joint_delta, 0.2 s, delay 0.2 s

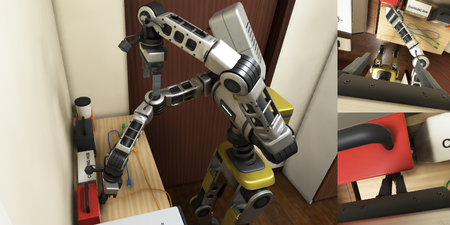R joints 82 -4 -107 47 78 -62 59, 601 19 898, 33 -1 -94, -2 -100 0, 10. L joints 148 -6 -121 47 154 -109 47, 404 -13 1368, 0 0 -100, 0 -100 0, 110. Torso joints 470. Base. Camera 598 716 1777, -28 -77 -57, -95 30 5

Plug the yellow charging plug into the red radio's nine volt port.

R504512497530490502522490 L501501500502500501501500
